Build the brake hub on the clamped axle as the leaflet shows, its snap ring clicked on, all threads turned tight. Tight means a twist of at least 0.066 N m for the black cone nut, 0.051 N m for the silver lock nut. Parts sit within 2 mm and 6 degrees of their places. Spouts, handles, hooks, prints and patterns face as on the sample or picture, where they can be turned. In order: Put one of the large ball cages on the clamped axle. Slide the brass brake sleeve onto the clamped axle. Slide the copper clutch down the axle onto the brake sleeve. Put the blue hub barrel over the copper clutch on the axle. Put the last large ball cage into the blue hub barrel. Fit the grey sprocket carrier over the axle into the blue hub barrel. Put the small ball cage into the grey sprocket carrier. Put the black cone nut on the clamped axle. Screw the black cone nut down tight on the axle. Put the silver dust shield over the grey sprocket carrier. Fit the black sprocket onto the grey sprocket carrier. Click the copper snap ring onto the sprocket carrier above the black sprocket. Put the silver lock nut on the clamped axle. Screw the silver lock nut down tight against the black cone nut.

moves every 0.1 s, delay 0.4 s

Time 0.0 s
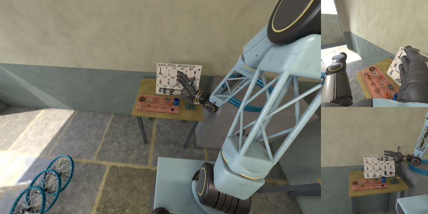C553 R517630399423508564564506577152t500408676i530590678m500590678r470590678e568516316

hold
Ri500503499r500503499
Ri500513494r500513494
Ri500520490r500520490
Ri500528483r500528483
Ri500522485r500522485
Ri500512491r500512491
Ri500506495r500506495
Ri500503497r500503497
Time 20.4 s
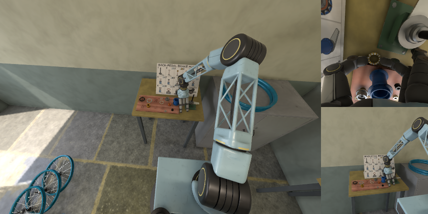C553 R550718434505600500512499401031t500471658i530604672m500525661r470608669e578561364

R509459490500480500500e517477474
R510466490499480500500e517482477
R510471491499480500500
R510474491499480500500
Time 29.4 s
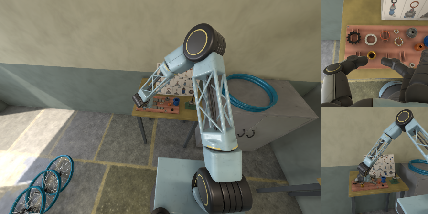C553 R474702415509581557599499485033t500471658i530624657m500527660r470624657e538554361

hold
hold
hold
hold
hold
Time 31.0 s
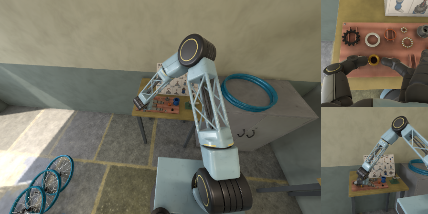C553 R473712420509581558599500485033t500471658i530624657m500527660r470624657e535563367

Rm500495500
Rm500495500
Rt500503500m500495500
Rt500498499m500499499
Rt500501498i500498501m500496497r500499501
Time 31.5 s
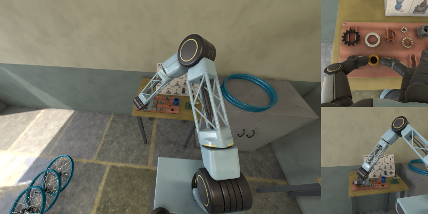C553 R473712420509581558599500485028t500473658i530624657m500524660r470624657e535563367

Rt500503497i500493506m500492495r500493506
Rt500505498i500492506m500491496
Ri500492506r500492506
Rt500507497i500492506m500490496r500492506
Ri500492505r500492506
Ri500492505r500492506
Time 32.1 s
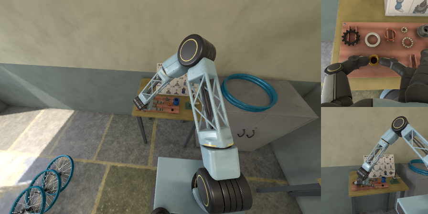C553 R473712420509581558599500485024t500474658i530622659m500521660r470622659e535563367

Ri500492505
R499497501i500492505r500492506
R499490501i500492505
R503479501i500491504r500492506e513485493
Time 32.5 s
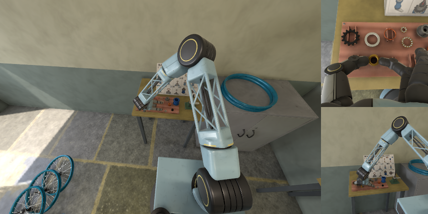C553 R473712420510581558599499485024t500474658i530610668m500521660r470618662e535563367

R510468500i500493503r500492505e518475486
R524463500i500495502r500492505e524467480
R537463501r500492505
R549469502r500492505
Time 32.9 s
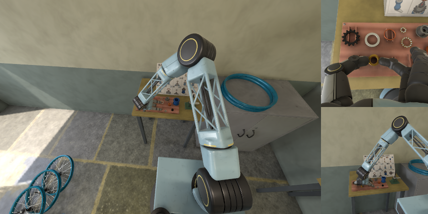C553 R473711420510581558599499485024t500474658i530602673m500521660r470614665e535562366

R556474502
R558479501
R558481501
R559483501500500500500
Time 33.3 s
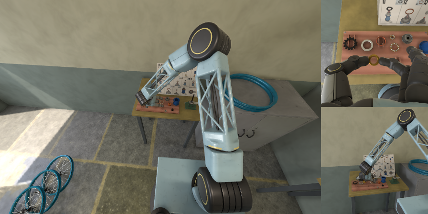C553 R481697420509581558599500485024t500474658i530595676m500521660r470605672e544550359

R559483502e533479474
R559483501
R559483501
R559482501500500499500
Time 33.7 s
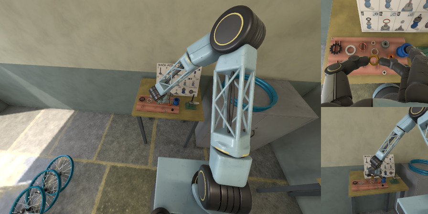C553 R504688421509581558599500485024t500474658i530595676m500521660r470599675e558538349

R558482502
R558482502
R559483502
R556484501e518488474
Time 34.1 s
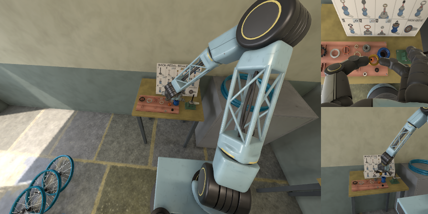C553 R527682421508581558599500486024t500474658i530595676m500521660r470599675e570530338

R552487501e516491478
R541490501e512494483
R530495500
R517500500
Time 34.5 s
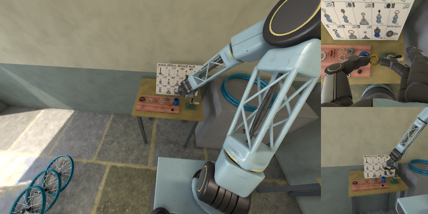C553 R550675422509581558599500486024t500474658i530595676m500521660r470599675e578523326

R507506501
R501508501
hold
hold
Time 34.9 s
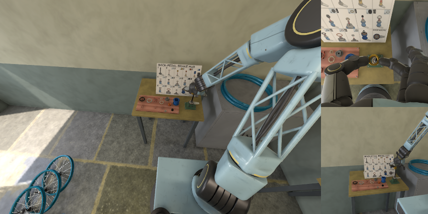C553 R567670422509581558599500486024t500474658i530595676m500521660r470599675e584520318

hold
hold
hold
hold
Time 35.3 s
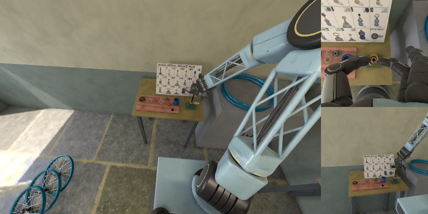C553 R569673422509581558599500486024t500474658i530595676m500521660r470599675e586522320

hold
R500506501
R500515502
R500529502
R501539501
R501544499
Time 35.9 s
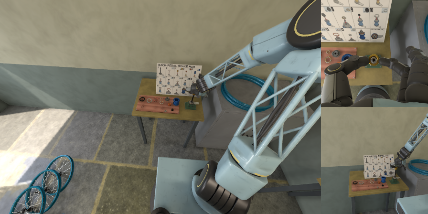C553 R569673423509581558599500485024t500474658i530595676m500521660r470599675e586522320

R500541499
R500532499
R500522500
R500514500
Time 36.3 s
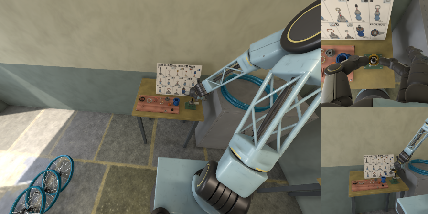C553 R569685423509581558599499485024t500474658i530595676m500521660r470599675e593529328

R500509500
R500504500
R500501499
hold
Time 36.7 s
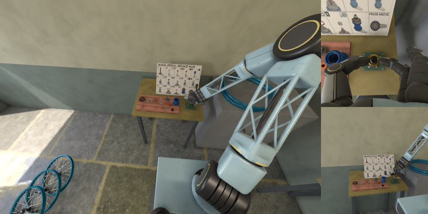C553 R569697423509581558599500486024t500474658i530595676m500521660r470599675e602541337

hold
hold
Rt500504498m500495498
Rt500500501m500499500
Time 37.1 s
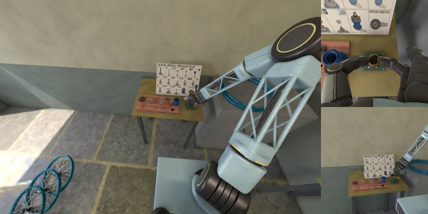C553 R569699423509581558599500486024t500474658i530595676m500521660r470599675e603543339

Rt500499500m500501500
hold
Rt500498500m500502500
Ri500513493m500504500r500512493
Rt500499500i500520489m500503500r500518488
Rr500518488
Ri500514490r500514489
Ri500512491r500509492
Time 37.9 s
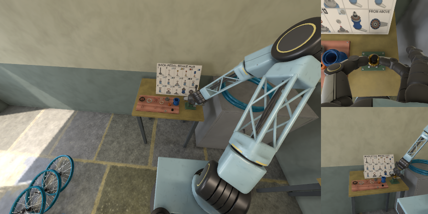C553 R569699423509581558599500486026t500473658i530595676m500522660r470599675e603543339

Rr500505495
Ri500506495r500503497
Rt500501500r500506495
R500499500
